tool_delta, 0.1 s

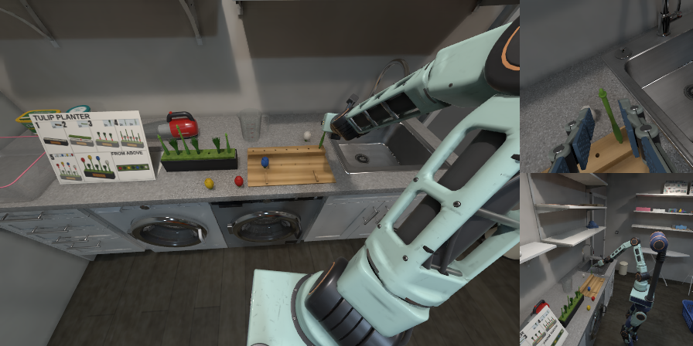R 292 437 633, 19 56 81, 97 0 -23, 34. Base. Camera 651, 0 77 64, 100 0 0

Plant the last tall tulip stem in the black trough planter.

R501499519500500500494 B500500500
